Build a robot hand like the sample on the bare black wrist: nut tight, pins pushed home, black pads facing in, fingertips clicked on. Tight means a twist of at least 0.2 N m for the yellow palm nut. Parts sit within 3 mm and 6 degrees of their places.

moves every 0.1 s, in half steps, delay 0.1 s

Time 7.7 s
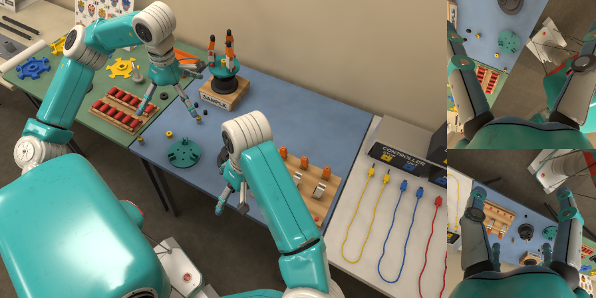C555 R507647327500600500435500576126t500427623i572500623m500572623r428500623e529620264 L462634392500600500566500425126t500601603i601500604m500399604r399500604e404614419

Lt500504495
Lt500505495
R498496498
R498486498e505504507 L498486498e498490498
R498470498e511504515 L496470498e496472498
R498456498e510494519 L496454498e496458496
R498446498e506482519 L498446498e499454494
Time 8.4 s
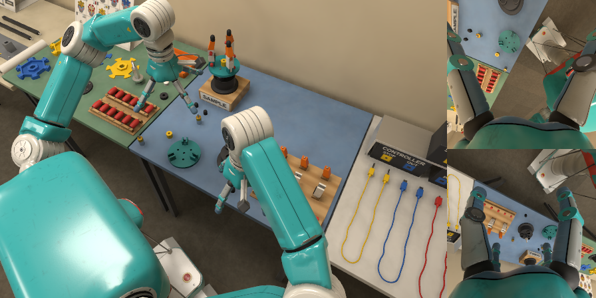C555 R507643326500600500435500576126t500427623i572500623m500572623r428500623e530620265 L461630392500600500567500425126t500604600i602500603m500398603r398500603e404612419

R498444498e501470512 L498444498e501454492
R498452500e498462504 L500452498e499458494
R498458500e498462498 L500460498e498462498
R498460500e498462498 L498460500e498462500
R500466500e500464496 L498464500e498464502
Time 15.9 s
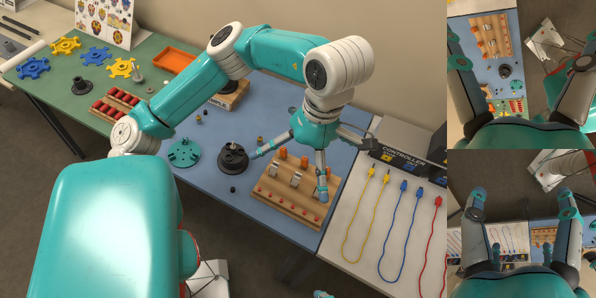C555 R539627254500600500486500599126t500427623i572500623m500572623r428500623e523607190 L536614333500600500515500401126t500605599i603500602m500397602r397500602e503594385

B514512560
B515514557
L500498502 B515517556
B515519558
B515522559
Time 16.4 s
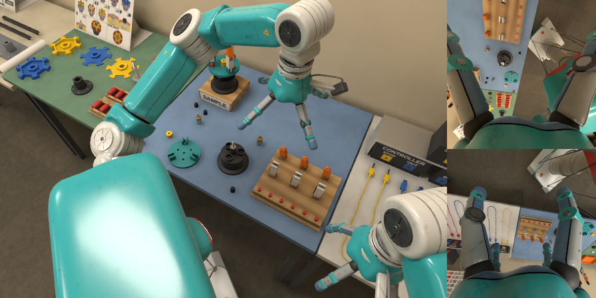C555 R554627284500600500458500591126t500427623i572500623m500572623r428500623e557607217 L528614359500600500544500410126t500605599i603500602m500397602r397500602e481594399

R498496502 B516524560
B515527560
B515529559
B514532557
B513535554
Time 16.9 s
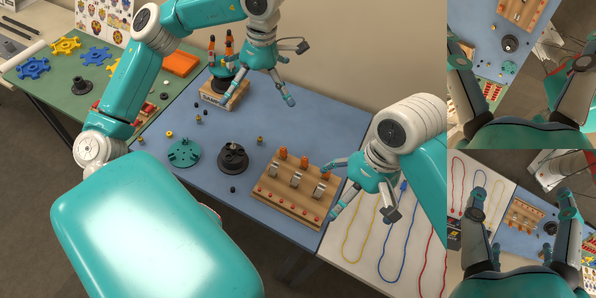C555 R562627319500600500433500574126t500427623i572500623m500572623r428500623e584607256 L514614382500600500569500427126t500605599i603500602m500397602r397500602e457594406

B512537550
B512540546
B510542541
B509544536
B507547530
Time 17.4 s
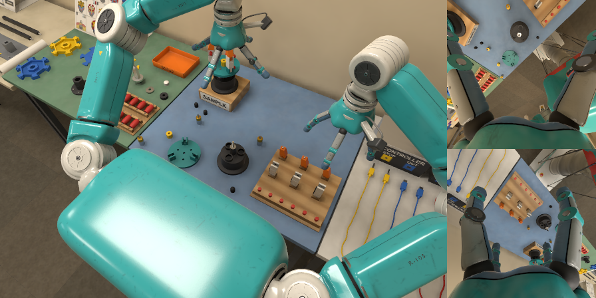C555 R560627349500600500416501554126t500427623i572500623m500572623r428500623e599607296 L498614399500600500585500447126t500605599i603500602m500397602r397500602e436594407

B506549523
B505551516
B504552509
R498496496 B503554501
B503554498
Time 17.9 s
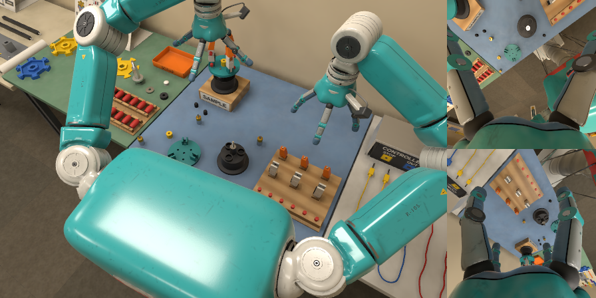C555 R557627365500600499410501543126t500427623i572500623m500572623r428500623e602607319 L489615406500600500591500458126t500605599i603500601m500397601r397500601e425594405

R499496492 B502554504
hold
hold
hold
hold
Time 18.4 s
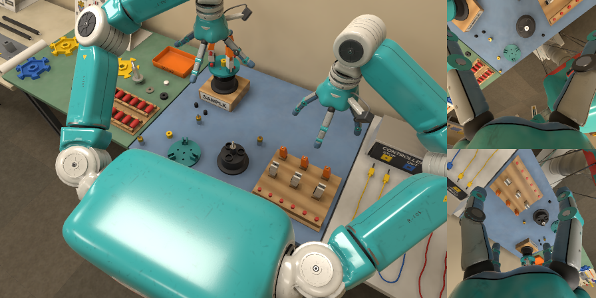C555 R557627363500600500410500544126t500427623i572500623m500572623r428500623e602607317 L489614404500600500591500458126t500605599i603500601m500397601r397500601e426594405

hold
hold
hold
hold
hold
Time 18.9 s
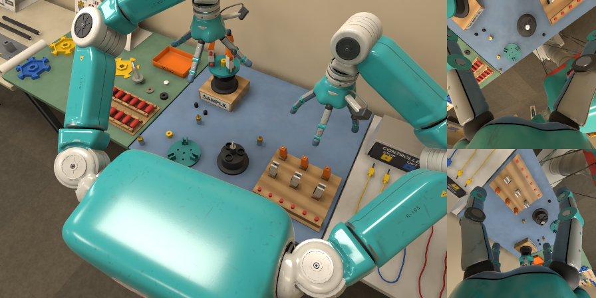C555 R556627364500600500410500543126t500427623i572500623m500572623r428500623e601607319 L488614405500600500591500459126t500605599i603500601m500397601r397500601e424594405

R511510491t500502500i498500500m500498500r502500500e510498483 L506512499t500499502i499500501m500501501r501500501e498498500 B500500500
R522524484t500511500i489500500m500489500r511500500e520496462 L514532501500502500500t500490509i490500509m500510509r510500509e498498498
R534542477t500512500i488500500m500488500r512500500e527496444 L520552506t500488510i489500509m500511509r511500509e496496498
R561556474500502500500t500510499i489500499m500489499r511500499e538500417 L541578516500506500500t500489508i493500505m500507505r507500505e512500499
R579574469t500507499i490500499m500490499r510500499e541518411 L556594521500506500500t500491507i499500500m500501500r501500500e524518506
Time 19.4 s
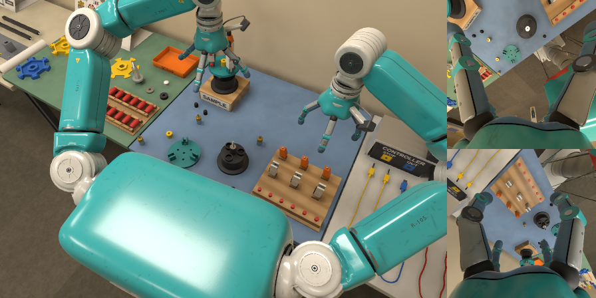C555 R562634360501600500409501542110t500438623i562500624m500562624r438500624e605606312 L491624406500600500591500458126t500595608i593500612m500407612r407500612e423594403

R576576461t500506500i489500500m500489500r511500500e538534417 L549600513500504500500t500493505i502500497m500498497r498500497e533538517
R570576460502500500500t500505500i488500500m500488500r512500500e531538423 L539600512500504498500t500495504i514500487m500486487r486500487e532548521
R571580469t500506500i488500500m500488500r512500500 L542604520500504498500t500491506i514500486m500485486r485500486
R577582471t500507500i488500500m500488500r512500500 L546608522500504500500t500488508
R575578467t500508500i488500500m500488500r512500500 L548604519500504500500t500488507
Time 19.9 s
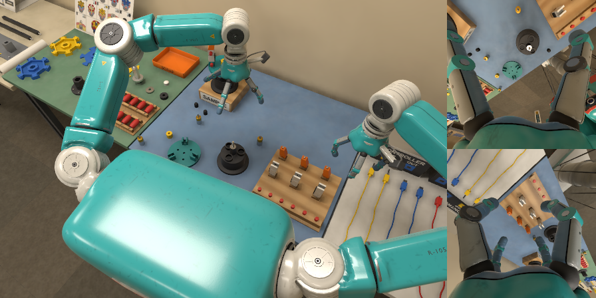C555 R583657351500600500410500543085t500447623i546500623m500546623r454500623e614614289 L506653412500600499588500453126t500583617i601500604m500399604r399500604e433604408

R568570466t500509500i488500500m500488500r512500500 L547602515502504498500t500489505i504500496
R557558471t500509500i489500500m500489500r511500500 L547602515502504498500t500492502
R540542482500498500500t500511500i495500500m500495500r505500500 L546604518500504498500
R523526490t500512500i496500500m500496500r504500500 L546604520500504500500t500497500
R511510495500500500500t500503500 L546602518500504500500t500499500
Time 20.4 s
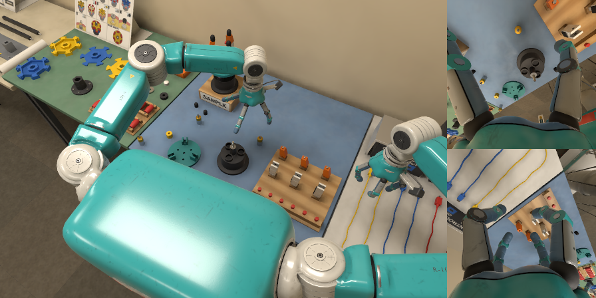C555 R599673344500600500409500542057t500462623i532500623m500532623r468500623e616619274 L519682417500600499587500450126t500569623i604500601m500397602r397500602e446620410

Rt500505499i487500497m500487497r513500497 L547600517502504498500t500501500
Rt500503500i499500500m500499500r501500500 L543592516502504498500
Rt500507499i492500498m500492498r508500498 L535578513500504498500t500509497i499500502m500500501r500500501
Rt500515496i485500494m500485494r515500494 L521556508t500501499i492500508m500507507r507500507
Rt500501501i504500501m500504501r496500501 L508536503t500503500i493500506m500505505r505500505
